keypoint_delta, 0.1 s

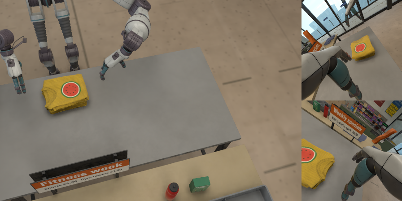R -600 1566 992, 0 100 -1, 28 -1 -96, 119, tips 21 -14 152, 29 130 153, 6 130 155. L -102 1574 1086, 0 100 0, 84 0 54, 119, tips 21 14 152, 30 -127 154, 6 -130 155. Base. Camera 1795, 6 87 49, 100 -7 0

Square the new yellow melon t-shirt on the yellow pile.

R500500500t500500500i500500500m500500500 L507497510497500506504500496t500500501i500497499m500500500 B500500500
